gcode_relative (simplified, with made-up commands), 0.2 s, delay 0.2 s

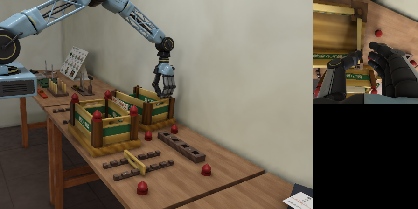R 880 -8 215, -4 -11 -99, 22 -97 10, 16, tips 0 -21 175, 30 18 178, 0 18 178, -30 19 179. Base. Camera -96 -1284 648, 57 77 -30, 82 -57 7

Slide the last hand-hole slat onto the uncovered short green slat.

G91 G1 X-26.1 Y-42.0 Z-0.2 A-0.1 B-0.7 C7.3 S16.9
M100 (ring) 0.0 -0.3 -1.0
